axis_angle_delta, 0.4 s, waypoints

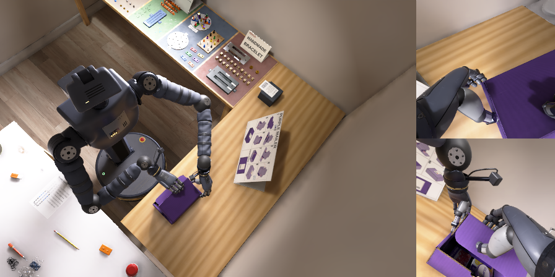R 465 41 166, 45 15 -88, 88 13 46, 42, tips 15 20 124, 21 77 125, 4 76 125, -13 75 122, -27 76 109. L 550 111 76, -24 -37 -90, -97 6 24, 81, tips 15 2 124, 21 -94 125, 4 -94 125, -13 -94 122, -28 -95 107. Base. Camera 677 -174 1683, -17 32 -93, 73 68 10

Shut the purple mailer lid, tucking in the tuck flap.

right position: -0.4 -0.2 -2.2; rotation: 0.15 -0.99 -0.01 15.8; gripper: 0.0; thumb: 0.3 3.5 -1.1; index: -0.1 -1.9 -0.4; middle: 0.0 -0.9 -0.3; ring: 0.0 -0.7 -0.1; little: 0.0 -0.3 0.0
left position: -0.2 -0.1 -0.7; rotation: 0.04 -0.84 0.54 1.0; gripper: 6.5; thumb: 0.0 -0.4 0.1; index: 0.0 0.0 0.0; middle: 0.0 0.0 0.0; ring: 0.0 0.0 0.0; little: 0.0 -0.1 0.0
base: 0.0 0.0 0.0
